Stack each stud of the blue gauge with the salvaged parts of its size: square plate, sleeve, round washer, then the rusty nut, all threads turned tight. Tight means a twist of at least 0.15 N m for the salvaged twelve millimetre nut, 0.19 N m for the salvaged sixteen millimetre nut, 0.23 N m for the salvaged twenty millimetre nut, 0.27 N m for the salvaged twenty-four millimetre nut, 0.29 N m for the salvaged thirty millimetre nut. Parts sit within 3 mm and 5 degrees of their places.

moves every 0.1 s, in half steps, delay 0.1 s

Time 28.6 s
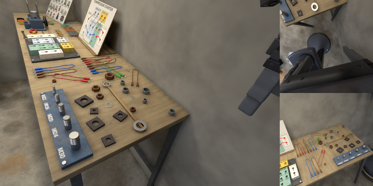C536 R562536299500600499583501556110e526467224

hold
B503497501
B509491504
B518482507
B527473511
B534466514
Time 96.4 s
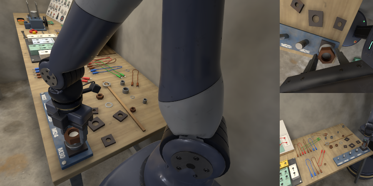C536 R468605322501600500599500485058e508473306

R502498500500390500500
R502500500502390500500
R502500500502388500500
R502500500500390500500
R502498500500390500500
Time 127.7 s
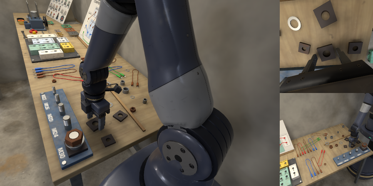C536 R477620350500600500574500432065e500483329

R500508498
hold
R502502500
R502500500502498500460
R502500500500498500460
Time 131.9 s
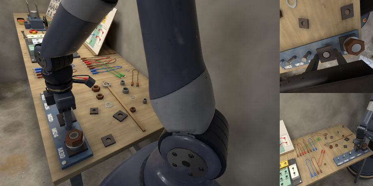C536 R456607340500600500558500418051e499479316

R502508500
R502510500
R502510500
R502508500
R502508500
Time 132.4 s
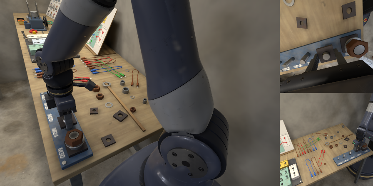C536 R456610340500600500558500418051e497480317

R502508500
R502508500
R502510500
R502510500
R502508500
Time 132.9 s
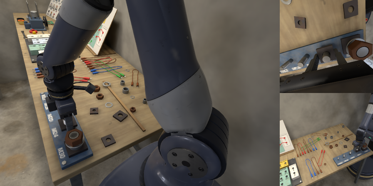C536 R456613340500600500558500418051e495482318

R502508500
R502508498
R502508498
R500508500
R500510500
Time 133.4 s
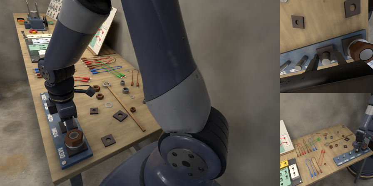C536 R456615340500600500558500418051e493483319

R502510500
R502508500
R502506500
hold
hold
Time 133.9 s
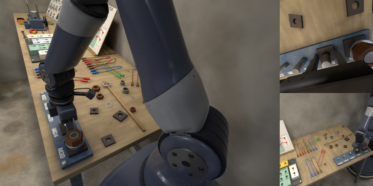C536 R456618340500600500558500418051e491484320

R502500500500500500510
hold
hold
hold
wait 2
R502484500
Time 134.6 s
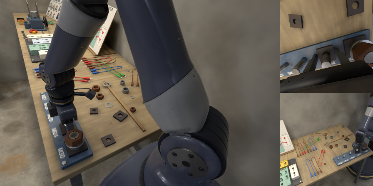C536 R456618340500600500558500418061e491484320

R502466500
R502444498
R504428503
R515436519500494500500
R528458539500486500486
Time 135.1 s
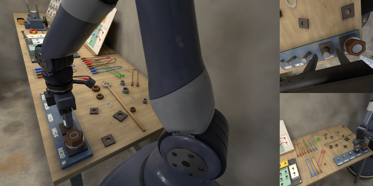C536 R457604341500600500559500419061e501477316

R543480563500480500500
R556496581500476498500
R563506591500476498500
R563510591500476500500
R561512590502476500500
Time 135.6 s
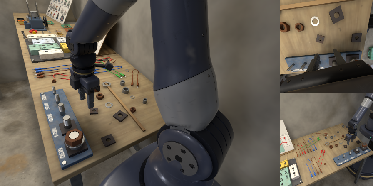C536 R471602362500600499575500433047e508477325

R563512593502474498500
R561512590502476498500
R561512588502476498500
R561510588502476500500
R561512590500476500500
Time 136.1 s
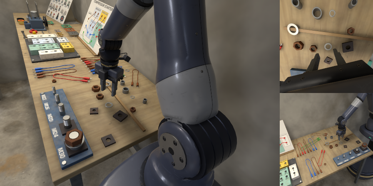C536 R487606387499600500588500453047e514482339

R559514588500476498500
R558518586502476498500
R550524570502476498500
R539528552502476498500
R522526530502482500500
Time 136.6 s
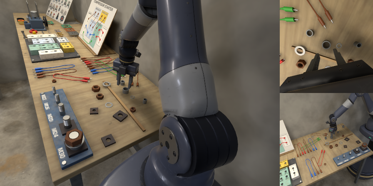C536 R501612408500600500597500474047e519491353

R508520511500490500500
R502512502
hold
hold
hold
hold
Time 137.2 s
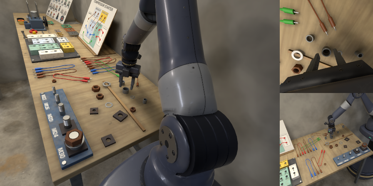C536 R502615409500600500598500479047e519493355

hold
R501498496
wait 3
R500502500
R500506500
R502508500
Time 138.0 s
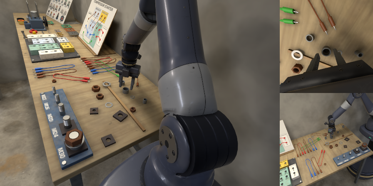C536 R502615409500600500598500478047e519493356

R502508498
R502508498
R500508498
R500508500
R500508500
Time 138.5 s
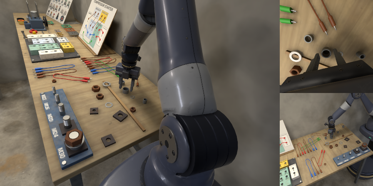C536 R502618409500600500598500478047e519495357

R502508498
R502508498
R500510498
R500508498
R500506498
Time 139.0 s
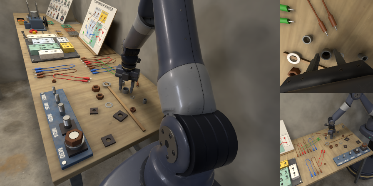C536 R502620409500600500598500478047e518496358

hold
hold
R500498500502500500460
R502498500502500500460
R502498498500500500460
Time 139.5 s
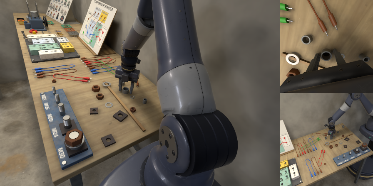C536 R502621409500600500598500478039e518496358

R500498498500500500465
R500498500
hold
hold
hold
R501484496
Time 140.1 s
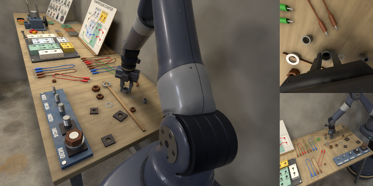C536 R502621409500600500598500479032e518496358

R495468491500498500500
R479456466500492500500
R461454439500484500500
R450462419500478500500
R443470410498474500500
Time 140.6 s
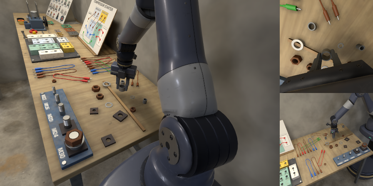C536 R494611398500600501599500489032e516487347

R439474408498472500500
R439476408500472500500
R439476408500472502500
R438476405498470502500
R438476405498470500500
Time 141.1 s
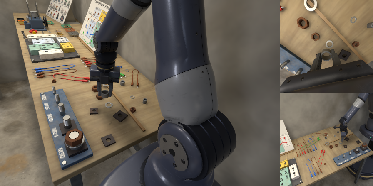C536 R478604373500600501599500516032e510479331

R440476406498472500500
R440476406498472502500
R438480405500472502500
R441486412500472500500
R448494419498472500500
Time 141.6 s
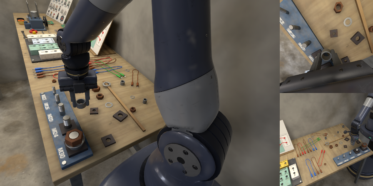C536 R461599348501600501591499542032e506476316

R464506446498476502500
R478516470498482502500
R492514489
R498508498500498500500
R502504500
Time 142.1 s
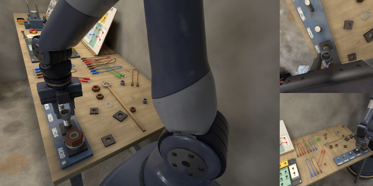C536 R455602340500600500585500553032e502477314

hold
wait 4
R504498503
hold
hold
hold
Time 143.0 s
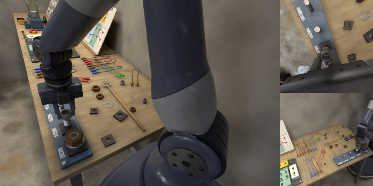C536 R456602340500600500585500553032e502477314

R500500500
R500502498
R500504498
R502508500
R502510500
R502510500
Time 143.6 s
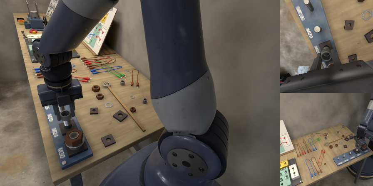C536 R455604340500600500585500553032e500478315

R502510500
R502510500
R502510500
R502508500
R502508500
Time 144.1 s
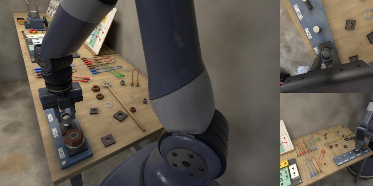C536 R455607340500600500585500553032e498479316

R502510500
R502510498
R502510498
R502510500
R502510500
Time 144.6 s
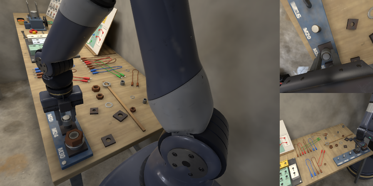C536 R456610340500600500585500553032e496480317

R502510500
R502508500
R502508500
R502510500
R502510500
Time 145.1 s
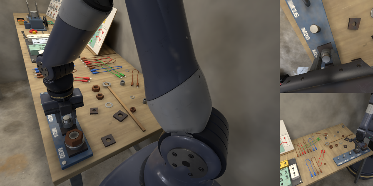C536 R456613340500600500585500553032e494482318

R502510500
R502506500
hold
hold
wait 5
R502498500500500500510
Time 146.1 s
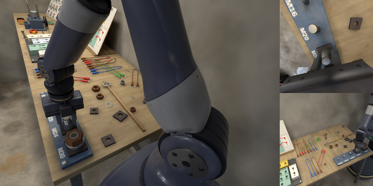C536 R456614340500600500585500553032e493483319

hold
hold
R500500500
hold
hold
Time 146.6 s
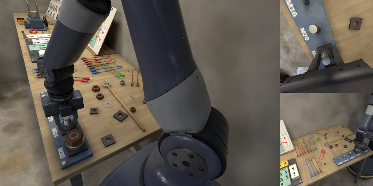C536 R455615340500600500585500553042e493483319

R502486500
R502468500
R504448501
R505438505
R510448530
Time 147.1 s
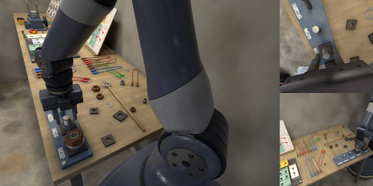C536 R456605340500600500585500553042e500478316

R517468559500504500516
R524490585500506500500
R526502597500506500500
R527510599500506500500
R529514604502508500500
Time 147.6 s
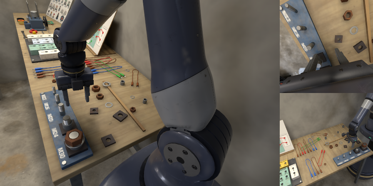C536 R461602362500600499587500549058e503480325

R529516604502508500500
R527514601502506500500
R527514599502506498500
R527514599500506498500
R525514599500506500500
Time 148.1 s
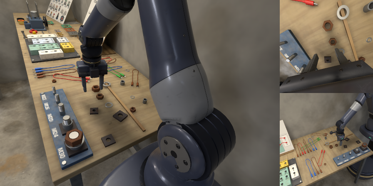C536 R468606390500600500590500544058e504488341

R527516599502506500500
R527518599502508500500
R524520593502508500500
R521526576502506500500
R518530557502506500500
